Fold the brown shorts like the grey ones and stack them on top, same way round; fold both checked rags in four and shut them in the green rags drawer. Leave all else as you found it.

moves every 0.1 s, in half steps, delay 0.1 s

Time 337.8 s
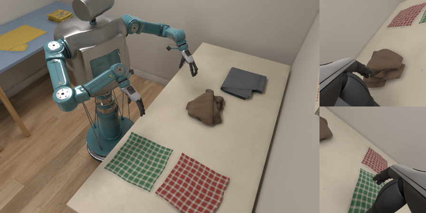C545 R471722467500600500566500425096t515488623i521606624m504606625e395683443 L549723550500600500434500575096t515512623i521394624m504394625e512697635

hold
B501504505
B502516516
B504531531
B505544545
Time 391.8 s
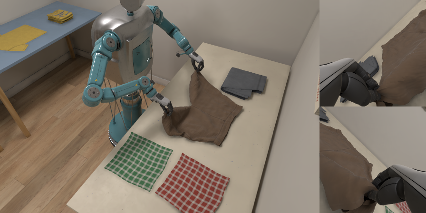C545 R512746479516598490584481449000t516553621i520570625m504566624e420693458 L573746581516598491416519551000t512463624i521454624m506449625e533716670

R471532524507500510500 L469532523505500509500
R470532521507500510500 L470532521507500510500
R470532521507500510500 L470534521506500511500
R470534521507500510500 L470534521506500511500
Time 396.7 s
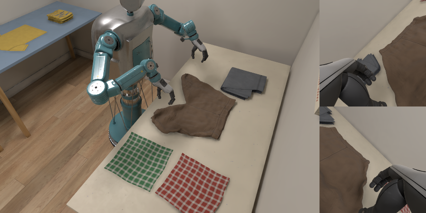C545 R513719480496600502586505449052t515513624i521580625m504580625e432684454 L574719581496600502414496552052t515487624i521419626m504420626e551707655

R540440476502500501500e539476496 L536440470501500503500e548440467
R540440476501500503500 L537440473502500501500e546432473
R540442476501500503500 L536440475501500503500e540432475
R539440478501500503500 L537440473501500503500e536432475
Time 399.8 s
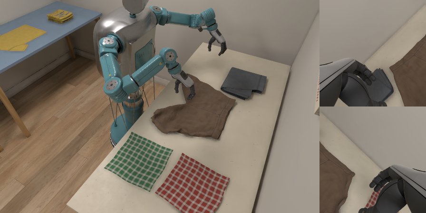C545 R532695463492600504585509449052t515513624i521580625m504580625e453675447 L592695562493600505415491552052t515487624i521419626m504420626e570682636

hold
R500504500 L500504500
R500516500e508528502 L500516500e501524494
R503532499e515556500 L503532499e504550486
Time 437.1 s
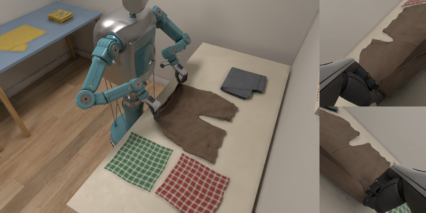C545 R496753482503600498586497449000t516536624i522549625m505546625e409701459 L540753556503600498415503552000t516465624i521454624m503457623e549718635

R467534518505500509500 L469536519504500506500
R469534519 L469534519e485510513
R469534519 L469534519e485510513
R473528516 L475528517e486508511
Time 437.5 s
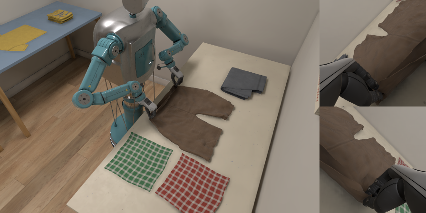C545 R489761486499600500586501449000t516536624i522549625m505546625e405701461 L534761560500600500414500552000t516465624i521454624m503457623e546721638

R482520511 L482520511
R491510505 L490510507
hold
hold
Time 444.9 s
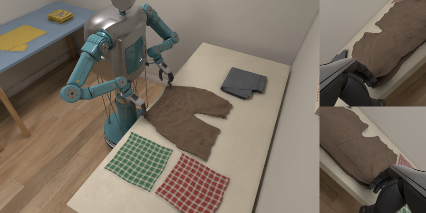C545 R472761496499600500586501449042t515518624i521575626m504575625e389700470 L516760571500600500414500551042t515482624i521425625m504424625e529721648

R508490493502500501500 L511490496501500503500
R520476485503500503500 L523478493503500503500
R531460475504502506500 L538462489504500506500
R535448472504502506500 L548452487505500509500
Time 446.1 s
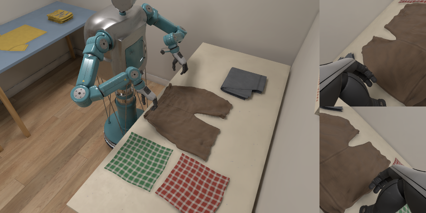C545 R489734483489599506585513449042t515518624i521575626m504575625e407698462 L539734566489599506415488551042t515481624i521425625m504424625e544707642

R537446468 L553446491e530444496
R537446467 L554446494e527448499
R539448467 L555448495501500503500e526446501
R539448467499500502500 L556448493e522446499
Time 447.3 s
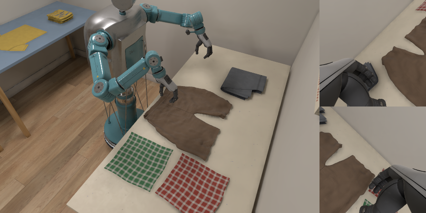C545 R514698462486599509585517449042t515518624i521575626m504575625e439683458 L574698561485599509416483551042t515481624i521425625m504424625e556678635

R510484492500500500500 L516484499
hold
R500500500 L500500500
hold
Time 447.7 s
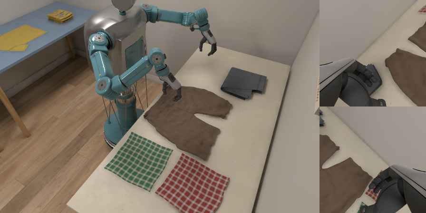C545 R516695461485598509584517449042t515518624i521575626m504575625e441682458 L577696561485598509416483551042t515481624i521425625m504424625e556677634

hold
L500500500
L501500498
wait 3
B501504496
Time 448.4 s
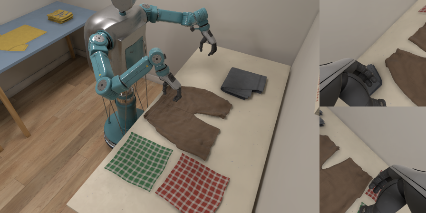C545 R516695461485599509584517449042t515518624i521575626m504575625e441682458 L577696561485599509416483551042t515481624i521425625m504424625e556677634

B503515485
B507529470
B510542457
B512550449
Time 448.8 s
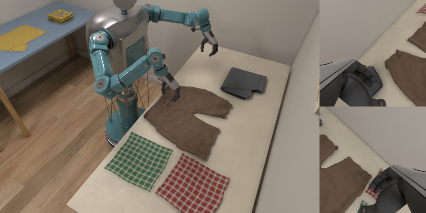C545 R513695462486599510581517444042t515518624i521575626m504575625e438682467 L581695558486599510419483556042t515481624i521425625m504424625e568677632

B513553446
B513550448
B511542456
B508530469
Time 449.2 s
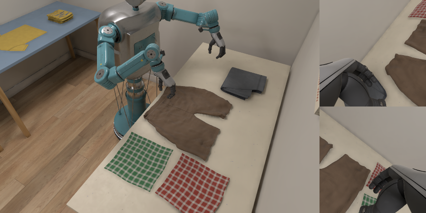C545 R510695467488599512572517433042t515518624i521575626m504575625e436682480 L590696553488598512428483567042t515481624i521425625m504424625e585677628

B504515484
hold
hold
L498500499
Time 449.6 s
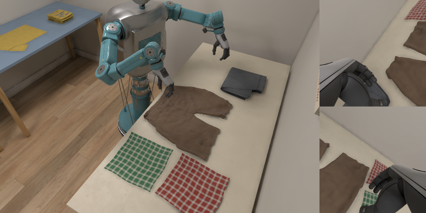C545 R509695469488599513568517429042t515518624i521575626m504575625e436682487 L594696549488598513433483572042t515481624i521425625m504424625e594677625

hold
hold
hold
L500502500
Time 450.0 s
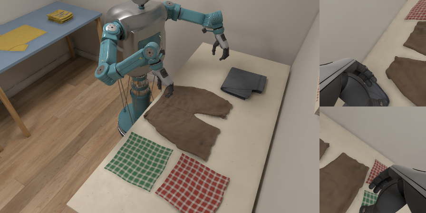C545 R508695469488599513568517429042t515518624i521575626m504575625e436682486 L594696549488599513432483572042t515481624i521425625m504424625e593677625

L509512500498504499500
L521526498498508499500
L534542498496512498500
L542554495495514497500
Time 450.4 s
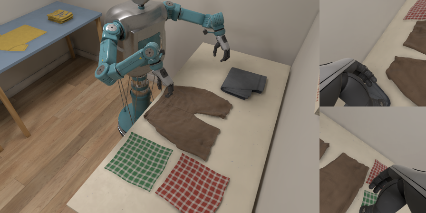C545 R508695469488599513568517429042t515518624i521575626m504575625e436682487 L598701549490599512436484575042t515481624i521425625m504424625e593680628

L546560497493516497500
L548560496494516495500
L548560496494516495500
L546560497493516497500
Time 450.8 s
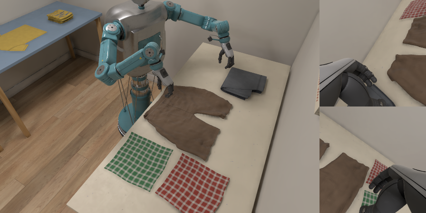C545 R508695469488599513568517429042t515518624i521575626m504575625e436682487 L607712548493599509444489582042t515481624i521425625m504424625e593684632

L547560498493516497500
L547560498493516497500
L546560497494516495500
L546560497494516495500
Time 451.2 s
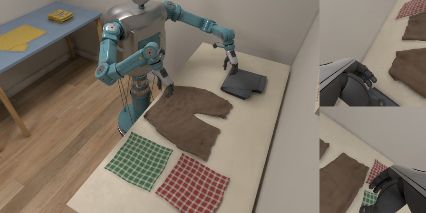C545 R508695469488599513568517429042t515518624i521575626m504575625e436682487 L618726547497600504455495589042t515481624i521425625m504424625e592690636

L546560495495518497500
L546558497495516497500
L537546497495512496500
L525534498495510496500
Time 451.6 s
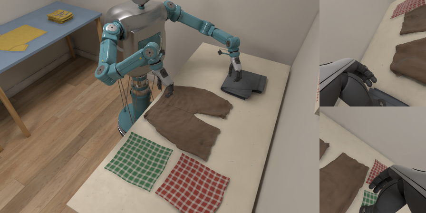C545 R508695469488599513568517429042t515518624i521575626m504575625e436682487 L627738546499600501466499594042t515481624i521425625m504424625e590694634

L513518500
hold
hold
hold
hold
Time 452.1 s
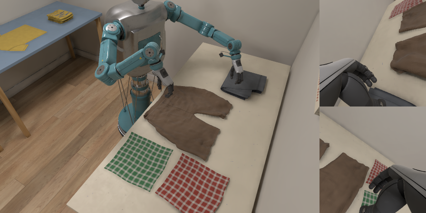C545 R508695469488599513568517429042t515518624i521575626m504575625e436682487 L629740546500600500468500595042t515481624i521425625m504424625e590695633

L500504491496496498500
L497508483493490497500
L490514473488486492500
L487518465483482490500
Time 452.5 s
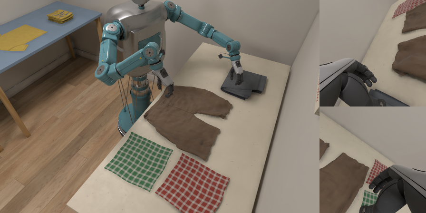C545 R508695469488599513568517429042t515518624i521575626m504575625e436682487 L629742543503600495462506592042t515481624i521425625m504424625e589697633

L487520461481480489500e487524499
L487520461481480489500
L487520461481480489500
L486520463481478489500
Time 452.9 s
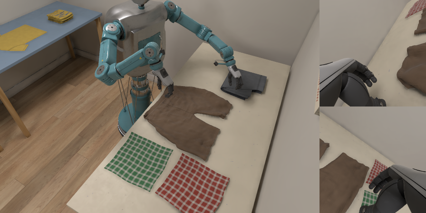C545 R508695469488599513568517429042t515518624i521575626m504575625e436682487 L626746534513598483450522584042t515481624i521425625m504424625e585703632

L486518463483478490500
L487520461484480488500
L487522461482480487500
L488524464481480489500
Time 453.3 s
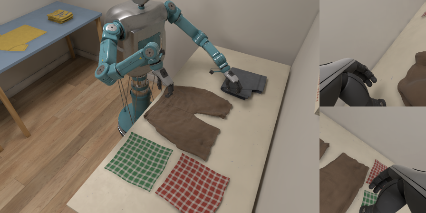C545 R508695469488599513568517429042t515518624i521575626m504575625e436682487 L624750525524593473440536572042t515481624i521425625m504424625e578712626

L489532471488486492500
L490538478495494496500
L493536486
L497528492
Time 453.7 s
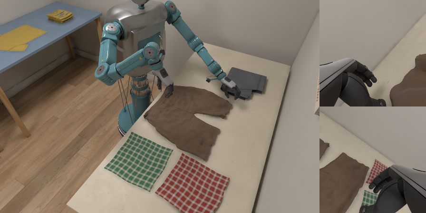C545 R508695469488599513568517429042t515518624i521575626m504575625e436682487 L622757520529591469438542566042t515481624i521425625m504424625e571716620

L499516497
hold
hold
L500502500
L500506500
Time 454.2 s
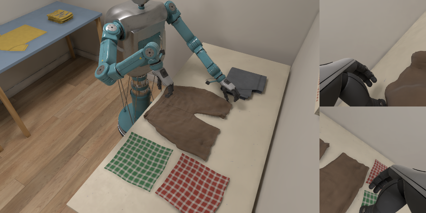C545 R508695469488599513568517429042t515518624i521575626m504575625e436682487 L622759520529591469438542566042t515481624i521425625m504424625e570717619

L498512499
L497516501
L499516502
L500514500
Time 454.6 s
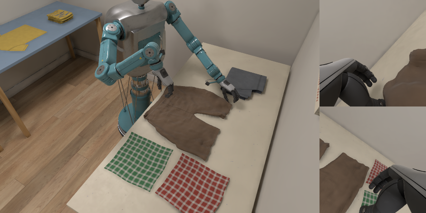C545 R508695469488599513568517429042t515518624i521575626m504575625e436682487 L622762520529591469438542566042t515481624i521425625m504424625e569718619

L498512499
L498510499
hold
hold
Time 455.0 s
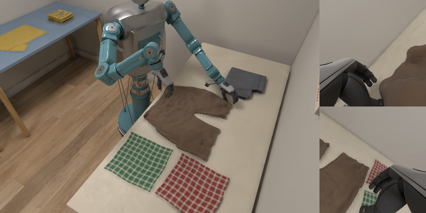C545 R508695469488599513568517429042t515518624i521575626m504575625e436682487 L621764520529591469438542566041t515481624i521425625m504424625e568718618

L504502502
L506502505
L512502508
L513502510t500501501
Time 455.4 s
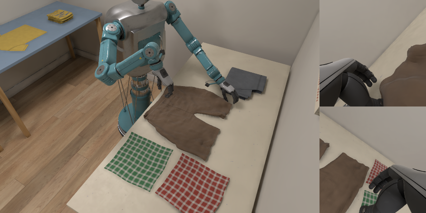C545 R508695469488599513568517429042t515518624i521575626m504575625e436682487 L622764520529591469438542566041t515481624i521425625m504424625e568718618

L515500511t500502501
L515500511
L515502509
L514502509t499502500
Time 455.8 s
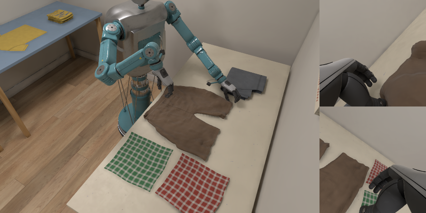C545 R508695469488599513568517429042t515518624i521575626m504575625e436682487 L625764523529591469437542566041t516481625i521425625m504424625e570717620

L513502510
L515502511t498502500
L515502509
L515502509
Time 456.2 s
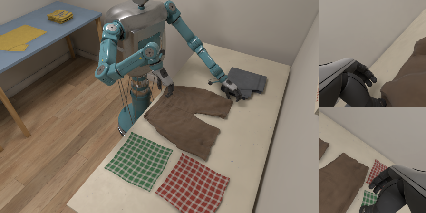C545 R508695469488599513568517429042t515518624i521575626m504575625e436682487 L628764525529591469437542566041t516481625i521425625m504424625e571716621

L515502511
L515502511
L512502508t498503500
L511502505t498503499
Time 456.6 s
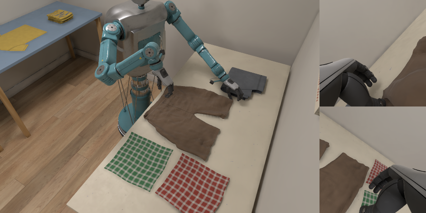C545 R508695469488599513568517429042t515518624i521575626m504575625e436682487 L631764527529591469437542566041t516481625i521425625m504424625e572716622

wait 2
Lt498502500
hold
L500500500
L500490500e510494507
